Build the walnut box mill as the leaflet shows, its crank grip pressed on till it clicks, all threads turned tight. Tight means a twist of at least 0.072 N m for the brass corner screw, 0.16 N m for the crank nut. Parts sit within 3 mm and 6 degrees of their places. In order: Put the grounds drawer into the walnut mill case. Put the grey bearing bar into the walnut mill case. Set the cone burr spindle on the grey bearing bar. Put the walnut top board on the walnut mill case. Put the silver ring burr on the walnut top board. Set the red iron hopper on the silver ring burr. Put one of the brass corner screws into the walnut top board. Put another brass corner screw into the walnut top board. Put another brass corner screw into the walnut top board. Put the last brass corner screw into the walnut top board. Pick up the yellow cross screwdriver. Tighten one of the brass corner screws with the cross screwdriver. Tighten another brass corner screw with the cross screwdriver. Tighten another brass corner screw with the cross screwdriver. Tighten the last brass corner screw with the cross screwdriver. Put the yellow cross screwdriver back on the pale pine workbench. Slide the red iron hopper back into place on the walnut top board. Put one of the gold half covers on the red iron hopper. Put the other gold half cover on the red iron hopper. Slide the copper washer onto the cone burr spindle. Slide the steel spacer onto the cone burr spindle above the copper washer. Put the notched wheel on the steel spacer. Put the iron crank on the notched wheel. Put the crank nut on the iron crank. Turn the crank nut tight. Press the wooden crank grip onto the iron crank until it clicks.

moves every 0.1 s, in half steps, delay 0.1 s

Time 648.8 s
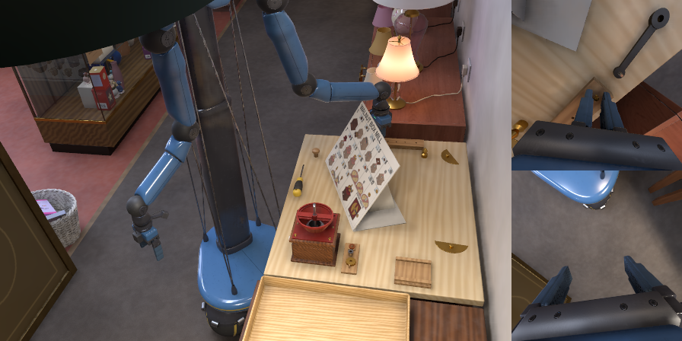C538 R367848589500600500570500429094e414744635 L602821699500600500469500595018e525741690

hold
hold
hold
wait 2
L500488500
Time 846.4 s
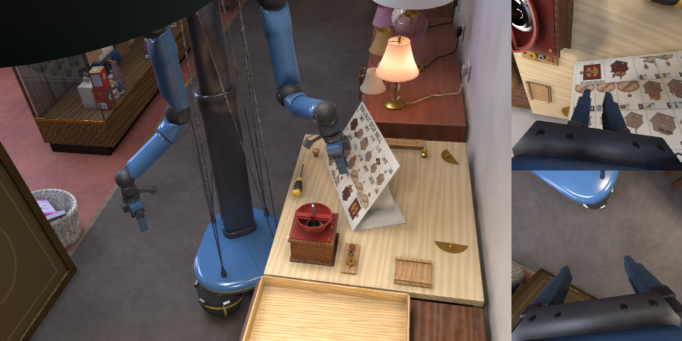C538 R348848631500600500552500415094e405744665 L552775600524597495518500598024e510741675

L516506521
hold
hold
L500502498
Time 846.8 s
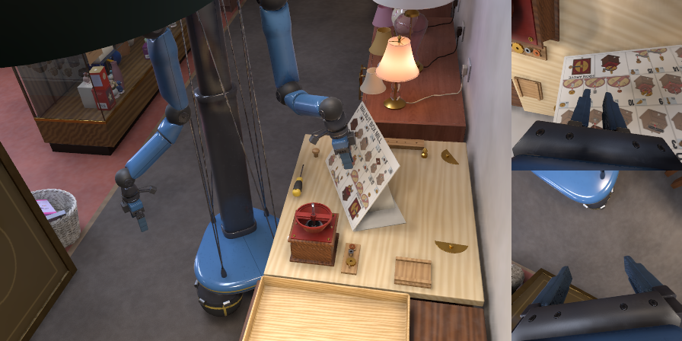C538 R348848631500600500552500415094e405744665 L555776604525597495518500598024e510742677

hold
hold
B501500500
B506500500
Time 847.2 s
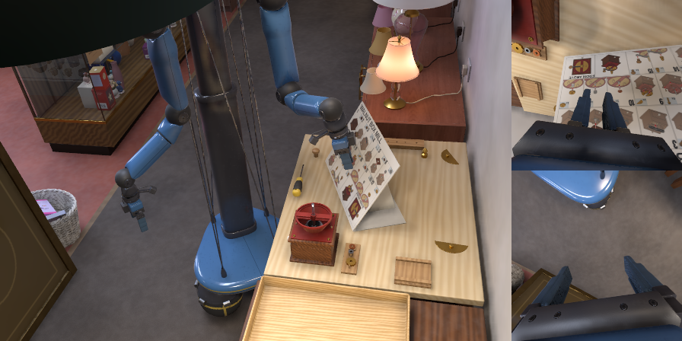C538 R348848631500600500552500415094e405744664 L555776604525597496518500598024e510742677

B513500500
B519501500
B525501500
B530501501
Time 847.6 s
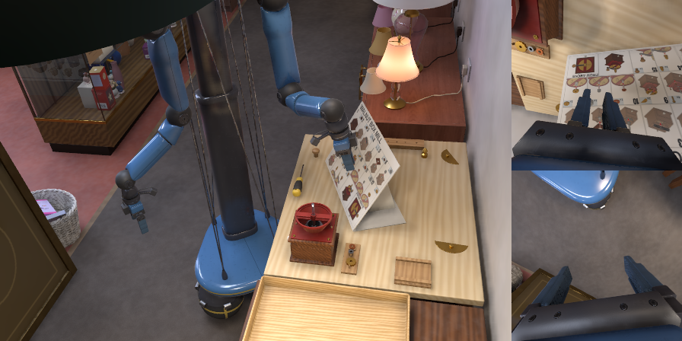C538 R350848625500600500552500415094e407744657 L557776599525597495518500598024e513742670

B533501501
B535501500
B537501500
B538501501
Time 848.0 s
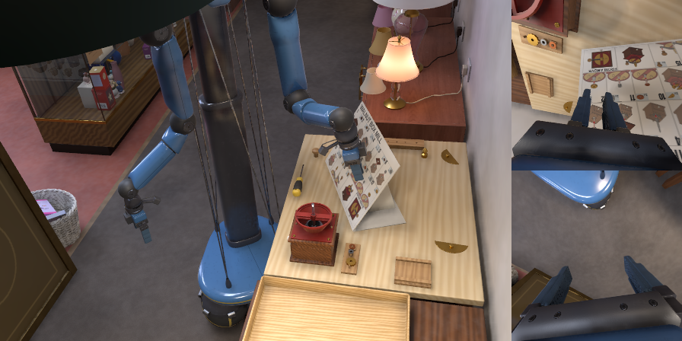C538 R356848611500600500552500415094e413744643 L562777584525597496518500598024e518742655

B537501501
B535501500
B532501500
B529501500
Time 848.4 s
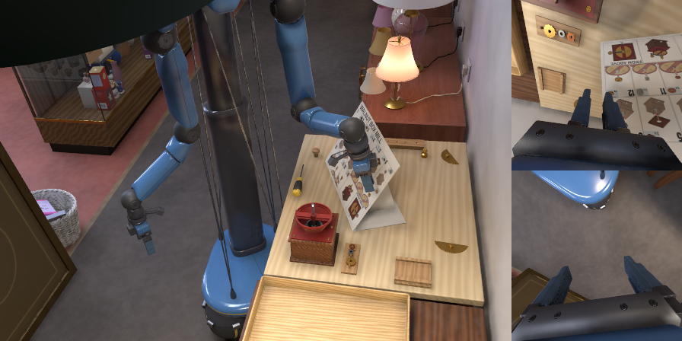C538 R362848595500600500552500415094e418744628 L568777569525597496518500598024e523742641

B524501501
B518501500
B512501500
B506500500
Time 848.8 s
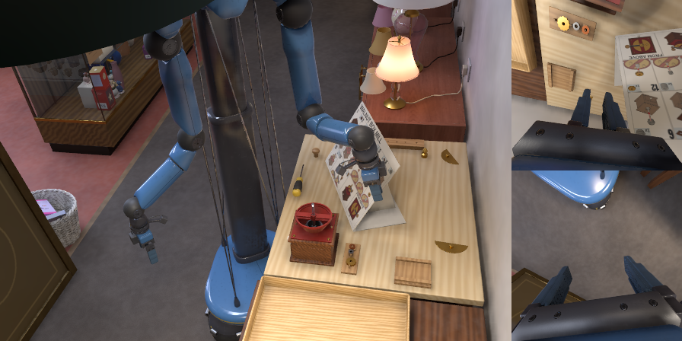C538 R365848586500600500552500415094e422744620 L572777560525597496518500598024e527742632

hold
hold
hold
hold
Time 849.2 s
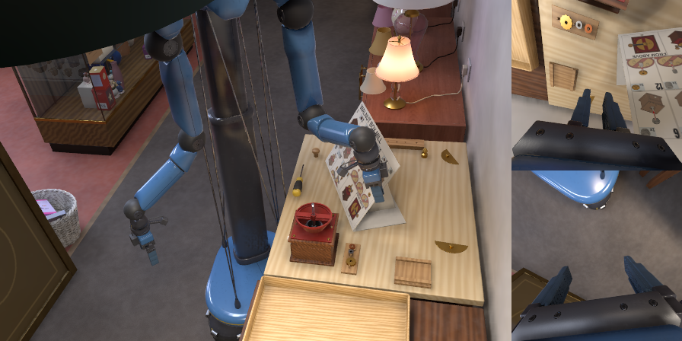C538 R365848585500600500552500415094e422744619 L572776559525597496517500598024e527742632

hold
hold
R500508500e500506500 L500508500e500506500
R500520500e500520500 L500520502e500520500
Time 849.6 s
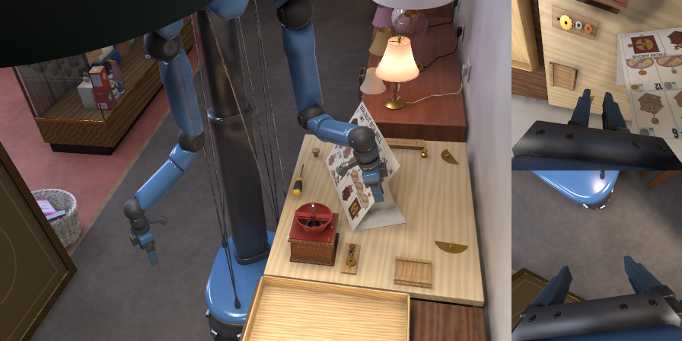C538 R365848585500600500552500415094e421744619 L572777559525597496517500598024e527742632

R500530500e500530500 L498530502e500530500
R500530500e502530500 L498530500e500530500
R500518500e502518500 L500518498e500518498
hold
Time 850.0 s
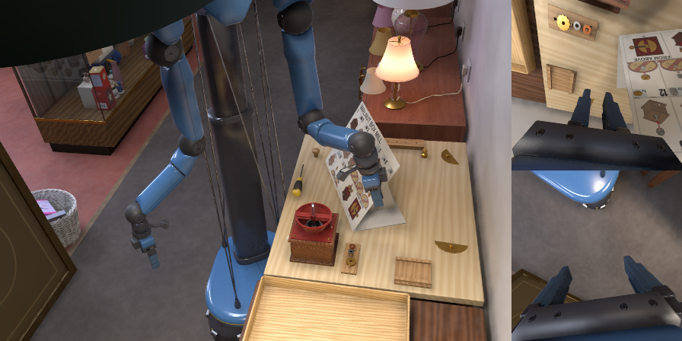C538 R365854585500600500552500415094e422750619 L572783559525597496517500598024e527748632

hold
hold
hold
L520514486
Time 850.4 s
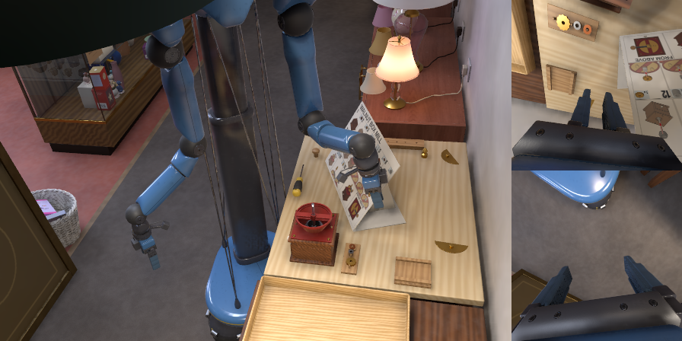C538 R365854585500600500552500415094e422750619 L572783559525597496517500598024e527748632

L544526472
L572534473
L595536483500498500500
L605532498
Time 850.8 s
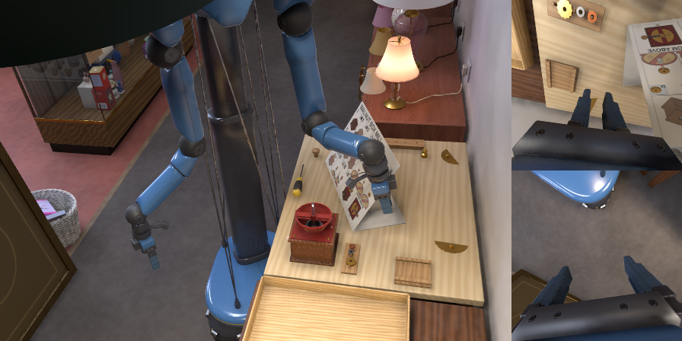C538 R365854585500600500552500415094e422750619 L584788554525597496517500599024e533745625

L606528512500496498500
L604524524
L603522533498496498500
L601520541498494498500
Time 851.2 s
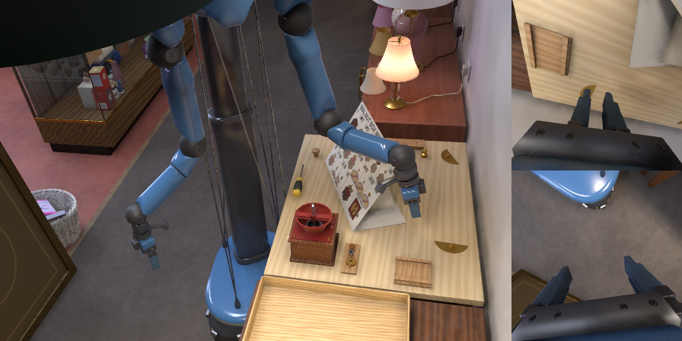C538 R365854585500600500552500415094e422750619 L607794557525597497515500599024e543742621

L598520550500494498500
L595518556500494498500
L590516561500494498500
L585516568500494498500
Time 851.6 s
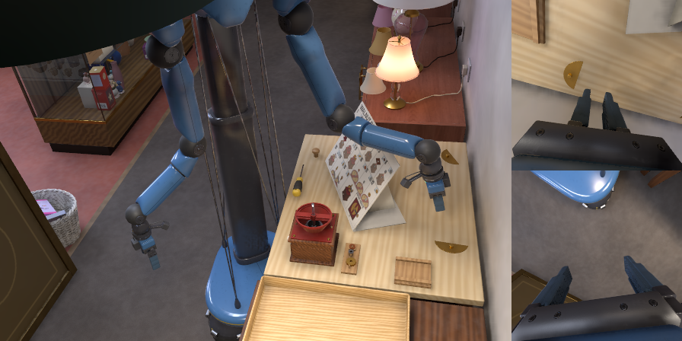C538 R365854585500600500552500415094e422750619 L628799569526597497510500599024e554738622

L582516573497494496500
L577514578497494496500
L570514583500494498500
L566514586500492498500
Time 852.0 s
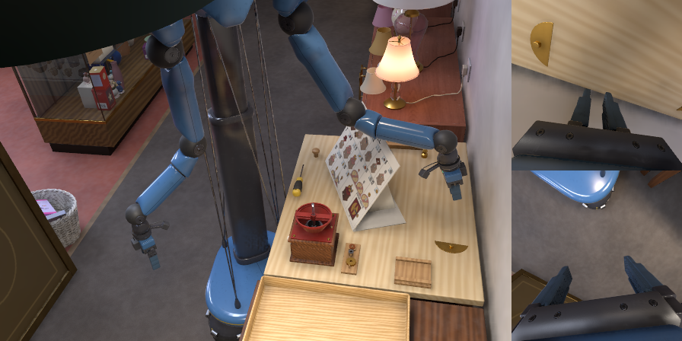C538 R365854585500600500552500415094e422750619 L646802585527596497505501600024e562735627

L562514589500492498500
L557512593501492496500
L552512597501492496500
L546512600500494498500
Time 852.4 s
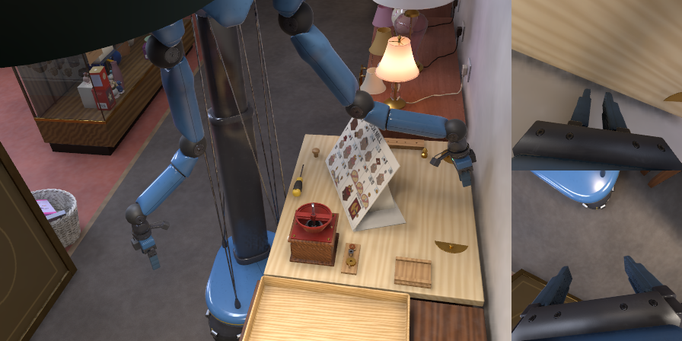C538 R365854585500600500552500415094e422750619 L659805605529596499500501600024e569732634

L540512603500494498500
L533514604501492496500
L529512605501492496500
L521512606502492498500
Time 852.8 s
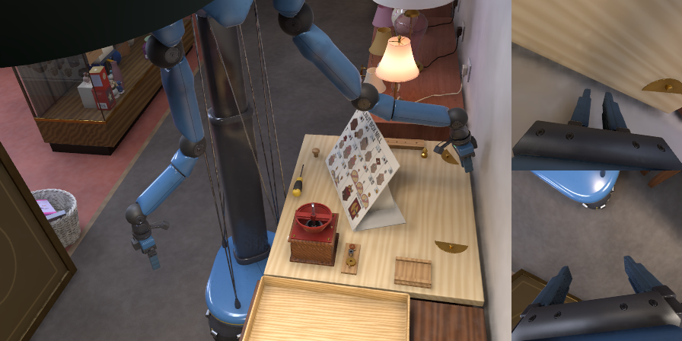C538 R365854585500600500552500415094e422750619 L668808628531595500494502600024e574730642

L513514609502490498500
L505516609501490496500
L497518608501492496500
L484522594502494498500
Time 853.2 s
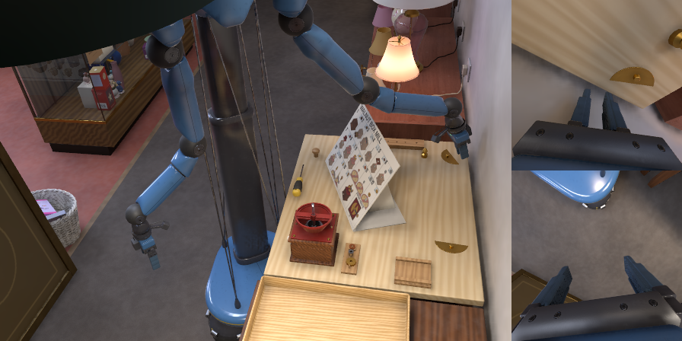C538 R365854585500600500552500415094e422750619 L670810652533594503488501599024e575731652

L475522576502494498500
L475522545
L483520517502498500500
L492512501
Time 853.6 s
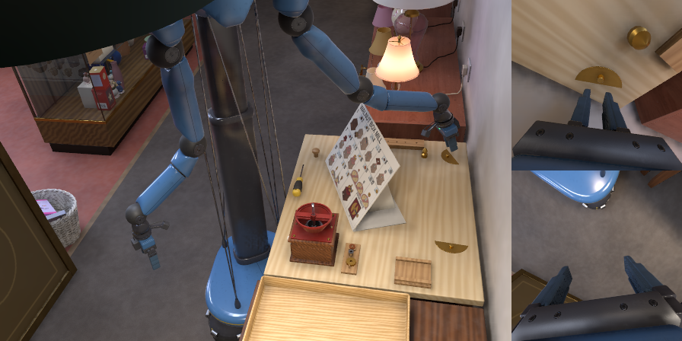C538 R365854585500600500552500415094e422750619 L666815666534594504484501599024e571733656

R500502500
hold
hold
L498520500
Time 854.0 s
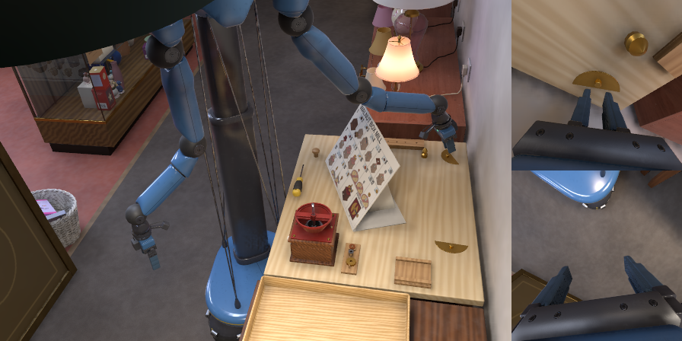C538 R365854585500600500552500415094e422750619 L665816666534594505484500599024e571734656

L498540500
L500540500
L502530500
L500516500
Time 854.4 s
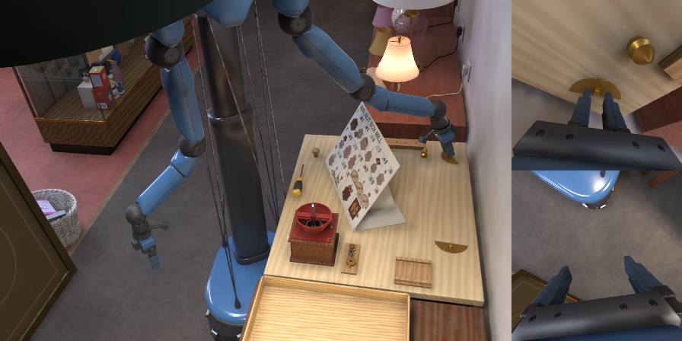C538 R365854585500600500552500415094e422750619 L665823666534594505484500599024e576729656

hold
hold
L500500500500500498476
hold
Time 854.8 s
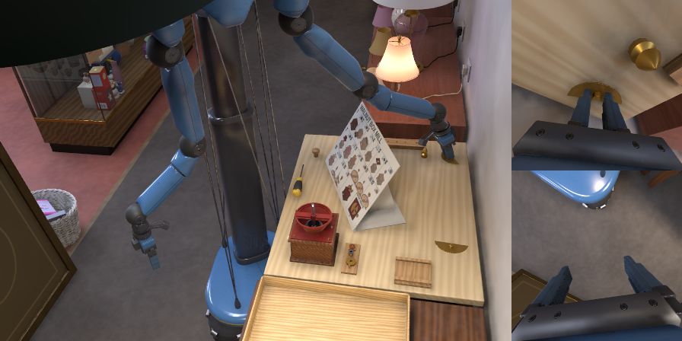C538 R365854585500600500552500415094e422750619 L665824666534594505484500599024e576730656

hold
hold
hold
hold
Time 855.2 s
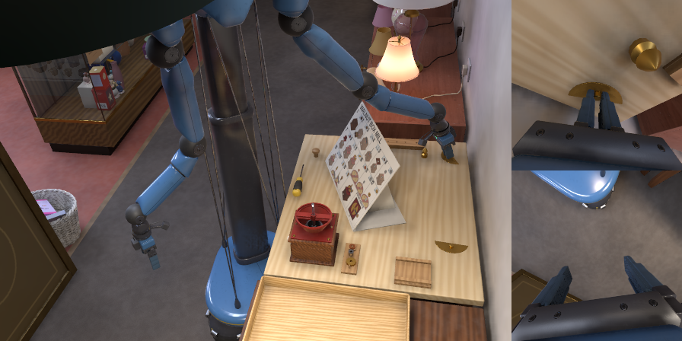C538 R365854585500600500552500415094e422750619 L665824666534594505484500599012e576730656

hold
hold
L498492490501504504500
L496484478501508508500
L492478457503516516500
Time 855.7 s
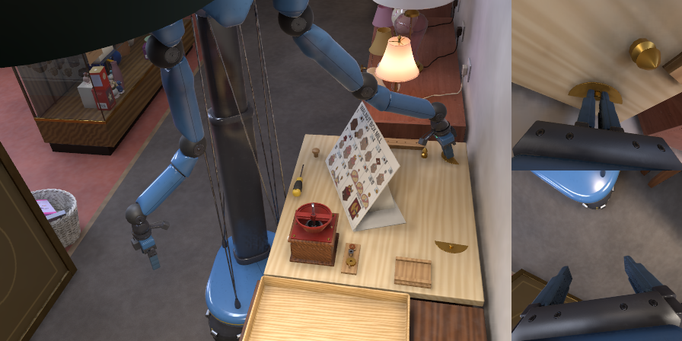C538 R365854585500600500552500415094e422750619 L665822664532595505487499599012e575730655

L487472435506526523500
L482462420507532529500
L476456411510536531500
L470452408511538530500
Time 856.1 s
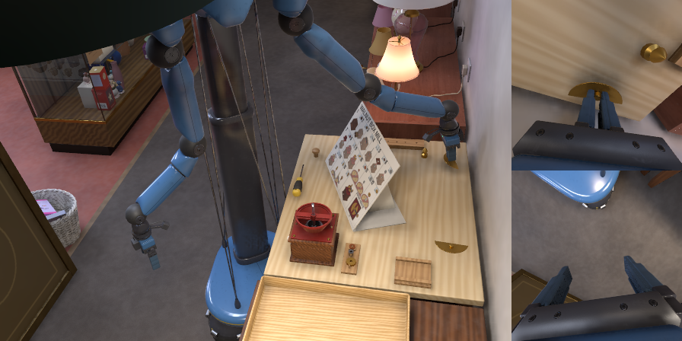C538 R365854585500600500552500415094e422750619 L661814647513599505511493599012e578728648

L468448410513538528500
L465444415515536526500
L461444418516534524500
L461444419520532519500
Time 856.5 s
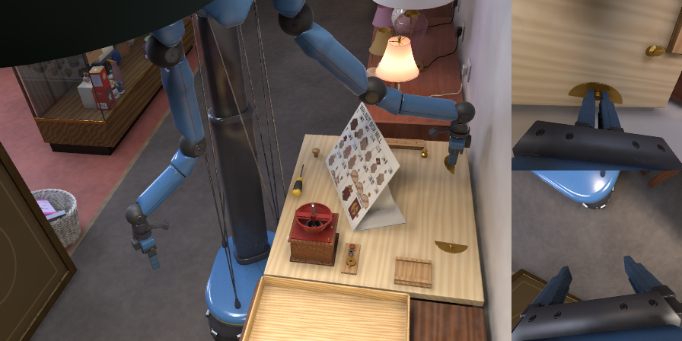C538 R365854585500600500552500415094e422750619 L653802628497599515539487591012e579725637

L459444420521530515500
L455448421522530508500
L454450423521528502500
L452454423520526498500
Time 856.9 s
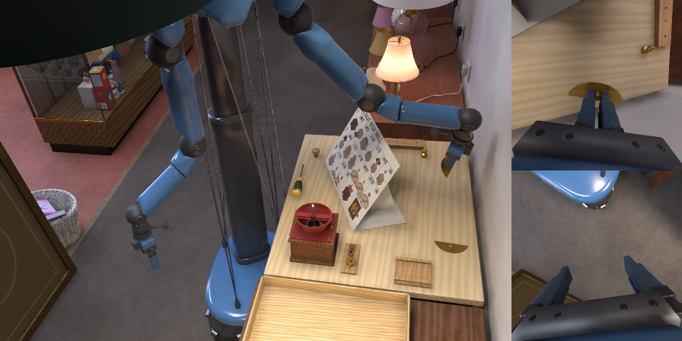C538 R365854585500600500552500415094e422750619 L644790610496595532560477577012e574727625

L448458424521524492500
L444464425518524485500
L440468425513522479500
L434474426508522476500
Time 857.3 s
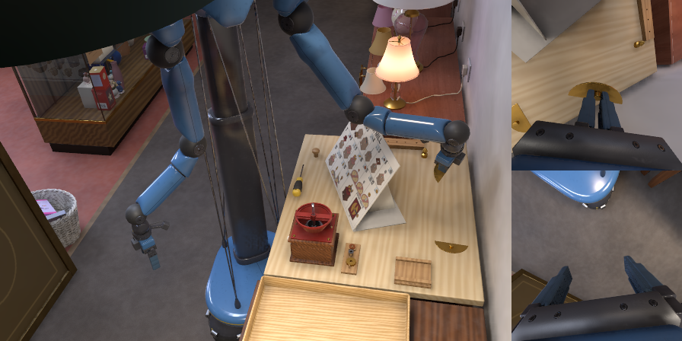C538 R365854585500600500552500415094e422750619 L631781593513589543569461561012e561732617

L429480429504524475500
L423486434495526474500
L418490439490526475500
L413494446486528480500
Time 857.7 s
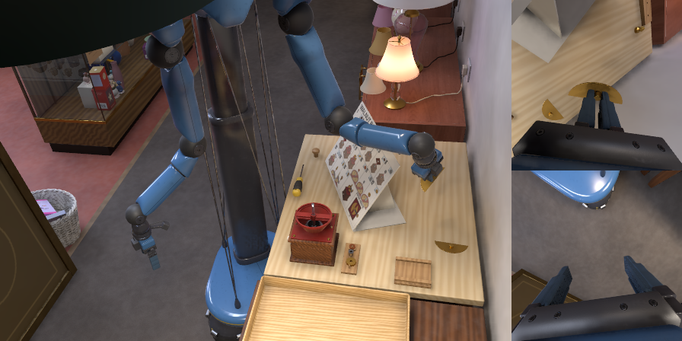C538 R365854585500600500552500415094e422750619 L614778578538585537570448548012e543741619

L408498449483530485500
L405502454480530491500
L401506459477532498500
L396508464478534504500
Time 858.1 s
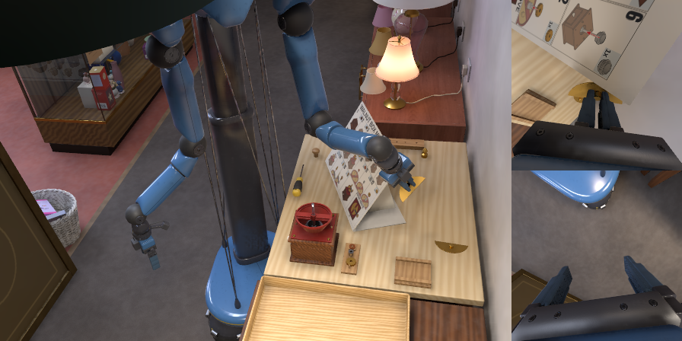C538 R365854585500600500552500415094e422750619 L593777568551585513577448539012e529747630

L393508468479534510500
L392510472480534516500
L389510479483534519500
L385508484484536523500
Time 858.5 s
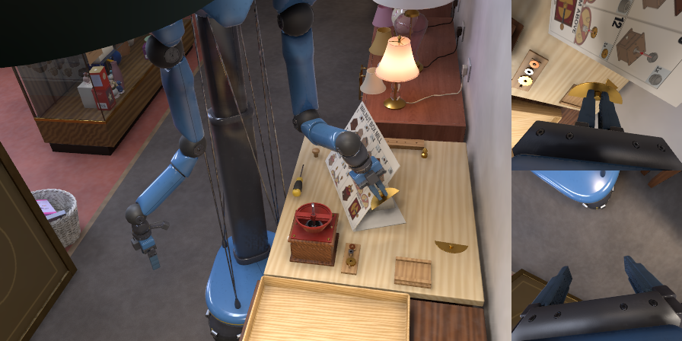C538 R365854585500600500552500415094e422750619 L569779562543590488589461524012e521750642

L384506490486536527500
L384504496489536528500
L382502500491538528500
L381500507493538530500
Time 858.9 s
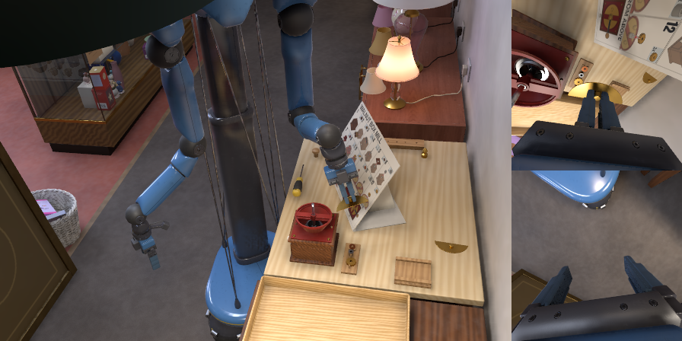C538 R365854585500600500552500415094e422750619 L543779561519594471598480500012e518750652

L386498512495538531500
L405504515497532527500
L429512513498524521500
L461522507498514513500
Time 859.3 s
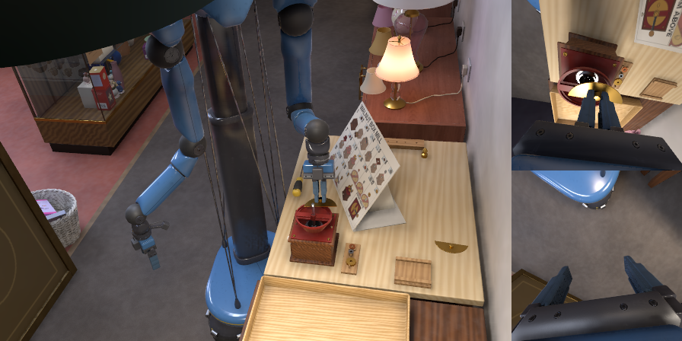C538 R365854585500600500552500415094e422750619 L522779564494594467597498477012e518750659

L488528502
L500520500
hold
L500502500
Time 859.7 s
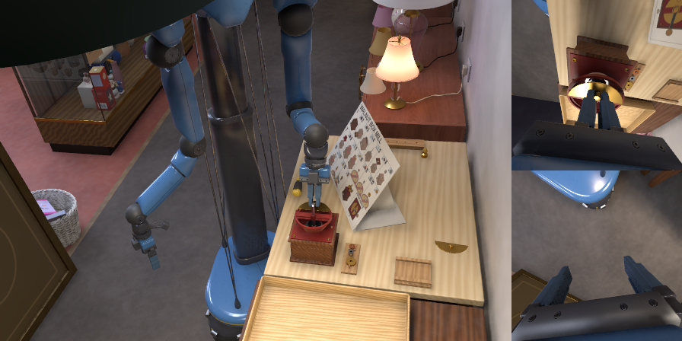C538 R365854585500600500552500415094e422750619 L520783564491594467597500475012e517750661

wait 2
L502504500500500502500
L502506500
L502508500
L500512500
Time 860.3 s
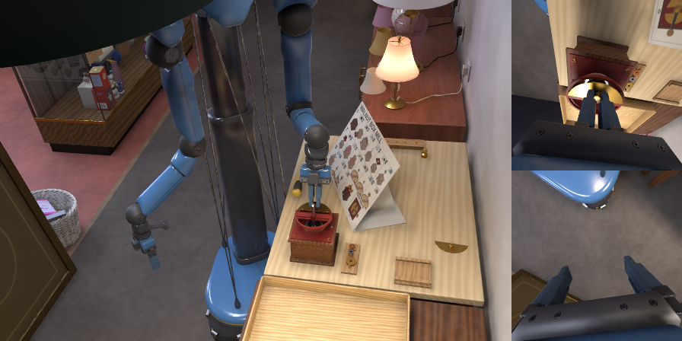C538 R365854585500600500552500415094e422750619 L521784564490594467597501475012e517750660

L500512500
L500512500
L500512500
L500508502
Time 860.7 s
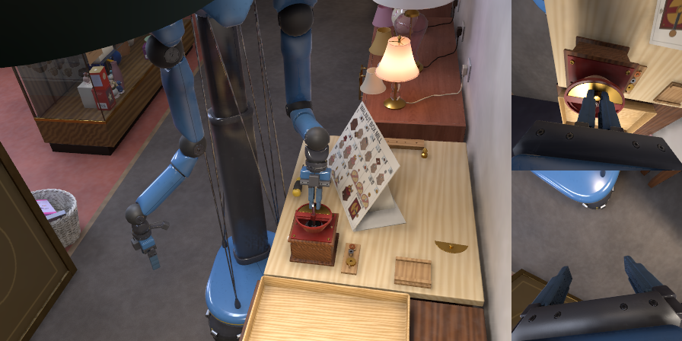C538 R365854585500600500552500415094e422750619 L521787564490594467597501475012e517749661

hold
hold
L500502500500500500511
hold
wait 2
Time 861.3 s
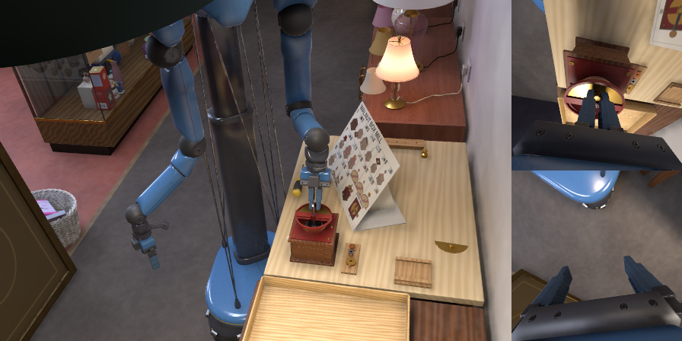C538 R365854585500600500552500415094e422750619 L521787564491594467597501475013e517749661

hold
hold
hold
L500492500
L500478500
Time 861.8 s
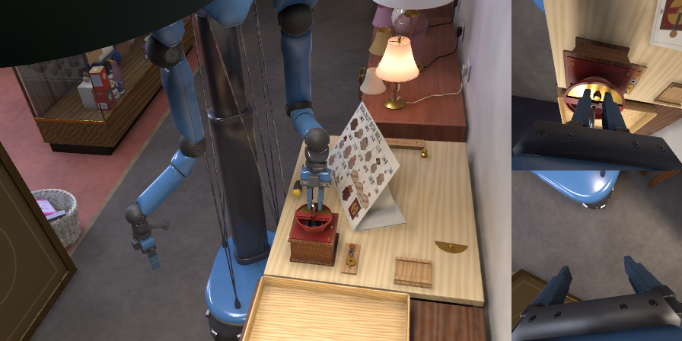C538 R365854585500600500552500415094e422750619 L521786564491594467597501475023e517749661

L500462500
L502452500
L518448501500494500500
L540452505502484500500
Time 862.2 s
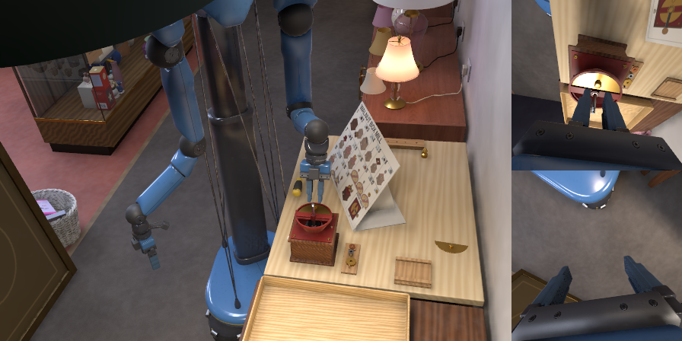C538 R365854585500600500552500415094e422750619 L522776564491594466597501477023e517750658

L565480509502472500500
L587510511502462502500
L596528514502456502500
L592532512500458500500
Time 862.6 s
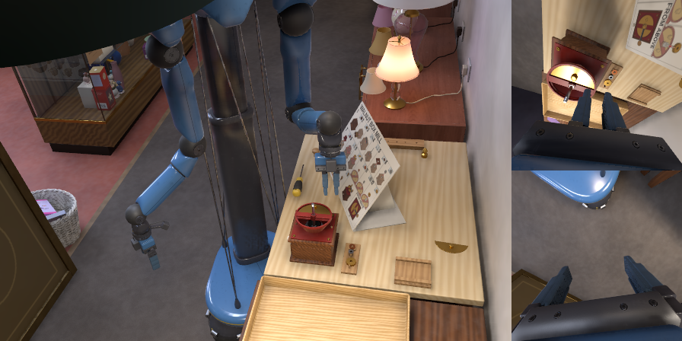C538 R365854585500600500552500415094e421750619 L540776567499594467600502503023e516750657

L573526511500468498500
L550520507500478498500
L527512503
hold
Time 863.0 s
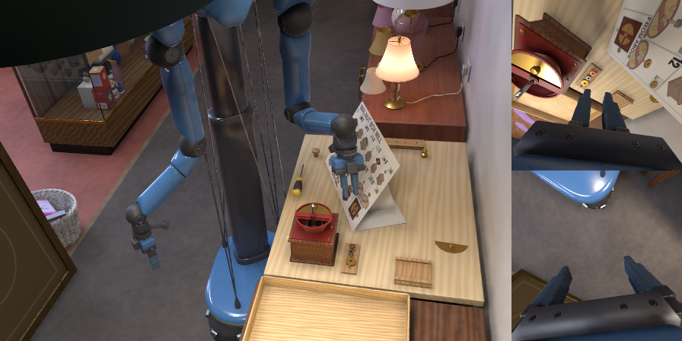C538 R365854585500600500552500415094e422750619 L551780569505594467598502520023e516750657

hold
hold
hold
B501499499
B506494493
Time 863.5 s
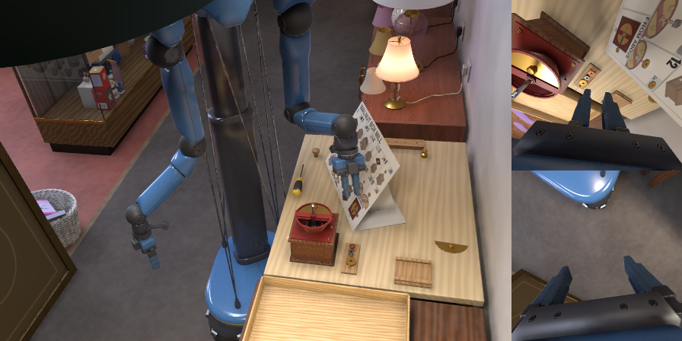C538 R365854585500600500552500415094e421750619 L551780568505594467598501520023e516750656

L500502500500498500500 B514487484
B523479475
B530473469
B534469465
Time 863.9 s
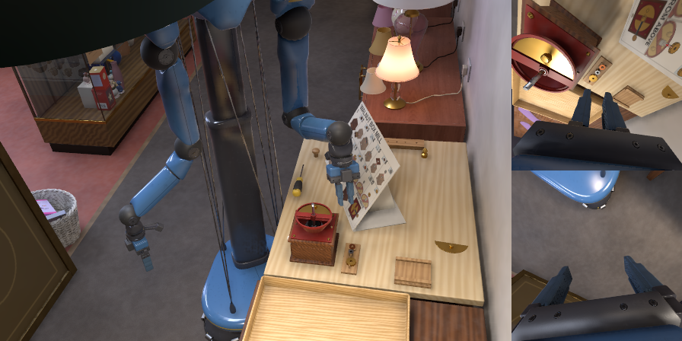C538 R356854582499600499546500411094e414750611 L541780552503594466599502514023e511750642

B535468462
B534469463
B531472466
B525477472
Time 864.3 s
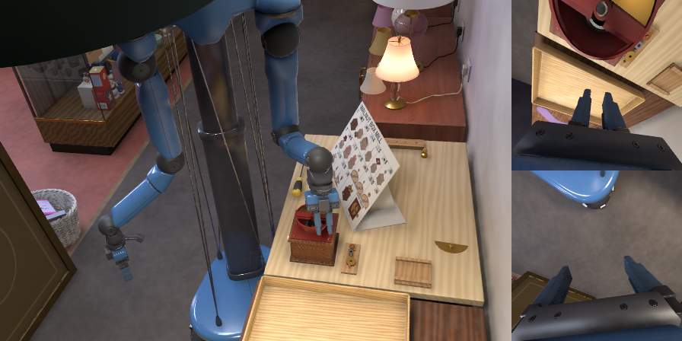C538 R339855574500600500536500407094e401750598 L520780524500594467600501503023e501750617

B518483479
B511490488
hold
hold
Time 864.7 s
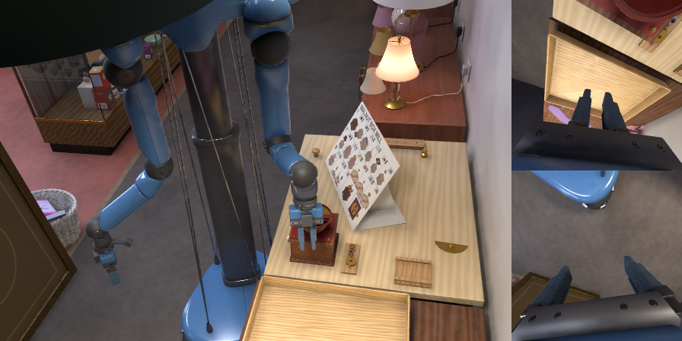C538 R333855572500600500532500405094e396750593 L511780514499594467600501499023e496750609

hold
hold
hold
hold
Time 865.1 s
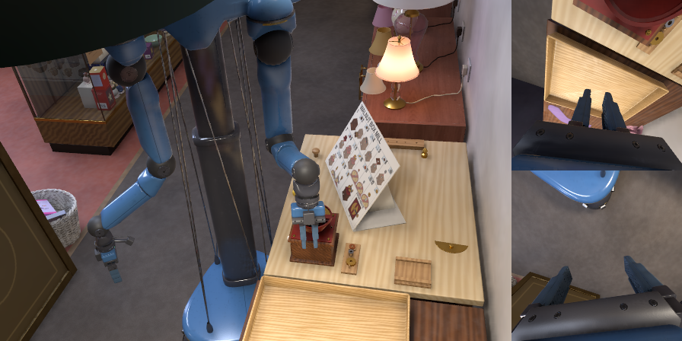C538 R334854573500600500532500405094e396750594 L512780516498594466600502499023e496750609

hold
hold
hold
hold
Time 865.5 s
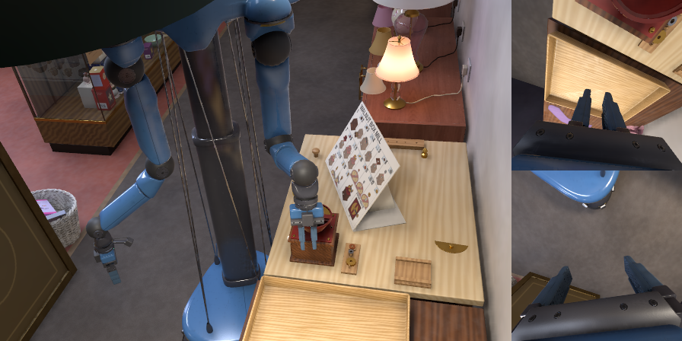C538 R334854573500600500532500405094e396750594 L511780515498594466600501499023e496750609

L526504506500494500500
L553506512503488501500
L575508518504482500500
L594510521504476500500
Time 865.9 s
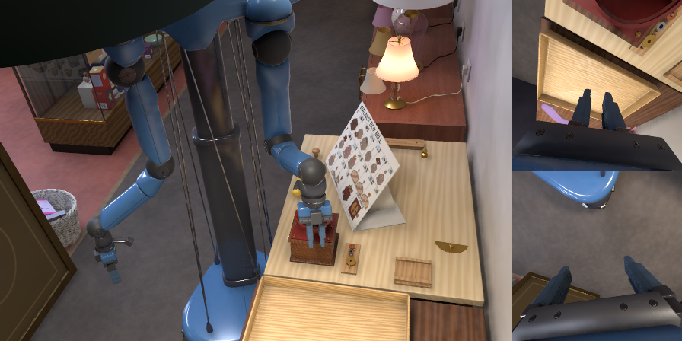C538 R334854573500600500532500405094e396750594 L522781518500595468600502507023e496750608

L601514525504474500500
L602514526504472500500
L601514525504470500500
L601514525504470500500
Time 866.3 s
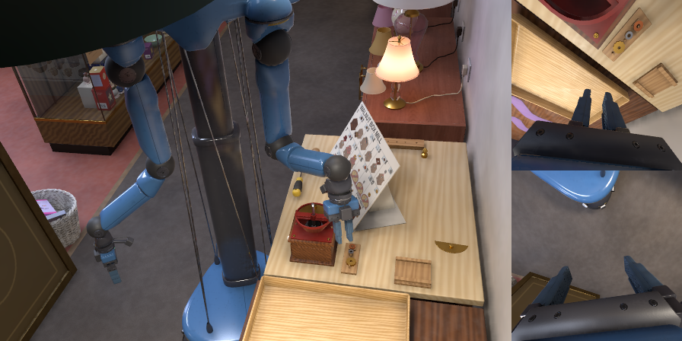C538 R334854573500600500532500405094e396750594 L544784523506596471596503528023e497750603

L601516525504468498500
L601516525504468498500
L601516525504468498500
L601518525503466497500
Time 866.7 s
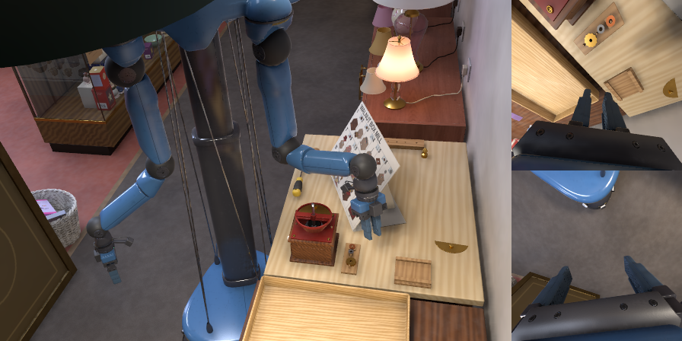C538 R334854573500600500532500405094e396750594 L567787528512596476587502550023e504750597

L601520525501466497500
L601520525501466497500
L599522523500468496500
L599524523500468496500
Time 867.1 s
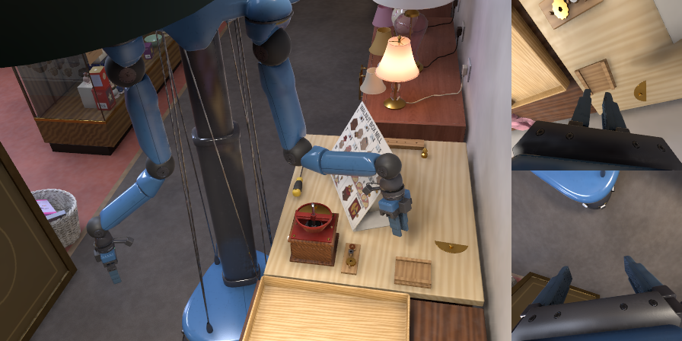C538 R334854573500600500532500405094e396750594 L589791534519596480571500570023e514748591

L599526523500468496500
L596528522498468496500
L596532522498470496500
L596536522498470494500
